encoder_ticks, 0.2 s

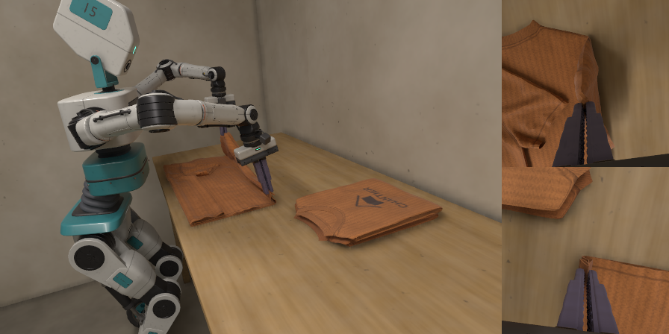R joints 106 45 -115 91 -85 67 -58, 554 -255 852, 19 4 -98, -96 -21 -19, 5. L joints 125 45 -121 100 -66 82 -32, 461 244 950, -1 0 -100, 98 21 -1, 5. Torso joints 293. Base. Camera 382 -1265 1284, 12 94 -32, 98 -16 -10
3251,2559,742,3083,1079,2812,1391,5,3472,2560,672,3183,1293,2986,1687,5,293,0,0,2048

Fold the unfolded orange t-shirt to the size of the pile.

3236,2557,738,3082,1068,2798,1395,7,3462,2561,664,3190,1283,2969,1690,6,305,0,0,2048
